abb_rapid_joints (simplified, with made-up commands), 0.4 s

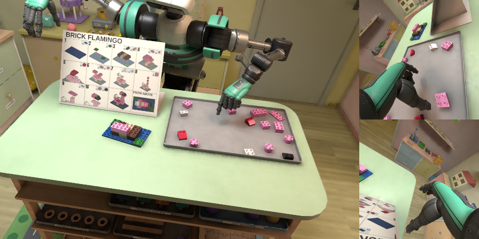R joints 18 114 30 102 108 -78 24, 497 -360 1106, 0 0 -100, 100 0 0, 96, tips 15 -12 123, 21 106 124, 4 106 125, -13 107 122, -28 104 102. L joints 125 115 -99 134 104 -67 -23, 382 338 861, 0 1 -100, -75 66 1, 62, tips 15 6 124, 15 -99 125, 6 -43 74, -10 -40 66, -21 -39 59. Torso joints 123. Base. Camera 1286 357 1499, -75 -18 -63, -29 95 7
T_ROB_R: MoveAbsJ [17.9,114.4,30.5,102.4,107.6,-78.3,24.2], v10, fine, tool0;
T_ROB_R: g_MoveTo 96.0;
T_ROB_R: Set_thumb [15.0,-12.0,123.1];
T_ROB_R: Set_index [21.1,105.6,124.2];
T_ROB_R: Set_middle [4.0,106.3,125.3];
T_ROB_R: Set_ring [-12.5,106.7,121.6];
T_ROB_R: Set_little [-28.1,104.4,102.2];
T_ROB_L: MoveAbsJ [125.5,114.5,-98.9,134.0,103.5,-66.9,-23.2], v10, fine, tool0;
T_ROB_L: g_MoveTo 62.0;
T_ROB_L: Set_thumb [14.8,5.8,124.2];
T_ROB_L: Set_index [14.7,-99.2,125.3];
T_ROB_L: Set_middle [5.8,-43.4,73.9];
T_ROB_L: Set_ring [-10.0,-40.2,66.1];
T_ROB_L: Set_little [-21.1,-39.5,59.3];
Set_torso [123.1];
Set_base [0.0,0.0,0.0];

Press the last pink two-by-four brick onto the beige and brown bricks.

T_ROB_R: MoveAbsJ [17.8,114.5,30.5,102.4,107.6,-78.2,24.2], v10, fine, tool0;
T_ROB_R: Set_thumb [14.9,-12.0,123.1];
T_ROB_L: MoveAbsJ [127.4,126.1,-96.5,122.6,114.7,-83.4,-53.8], v300, fine, tool0;
T_ROB_L: g_MoveTo 61.8;
T_ROB_L: Set_thumb [14.8,5.0,124.2];
T_ROB_L: Set_middle [5.8,-43.8,73.6];
T_ROB_L: Set_little [-20.8,-39.5,59.5];
Set_base [0.3,0.1,0.0];
